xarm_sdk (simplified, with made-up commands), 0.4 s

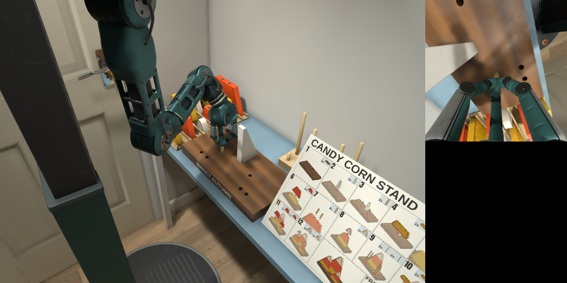R 363 92 89, 0 0 -100, -65 76 0, 0, tips 0 -7 152, 6 4 153, -6 4 153. Base. Camera -94 -629 780, 39 67 -63, 86 -51 -2
arm.set_servo_cartesian([363.5, 92.2, 89.1, -179.9, 0.0, -139.2])
arm.set_gripper_position(0)
arm.move_thumb(0.0, -7.4, 152.4)
arm.move_index(6.3, 3.7, 153.0)
arm.move_middle(-6.3, 3.7, 152.7)
base.move(0.0, 0.0, 0.0)

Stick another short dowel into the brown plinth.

arm.set_servo_cartesian([363.3, 92.2, 97.2, -179.9, -0.1, -139.2])
arm.set_gripper_position(68)
arm.move_thumb(0.0, -15.1, 152.1)
arm.move_index(12.1, 7.4, 152.4)
arm.move_middle(-12.1, 7.4, 152.1)
base.move(-0.2, 0.0, 0.0)
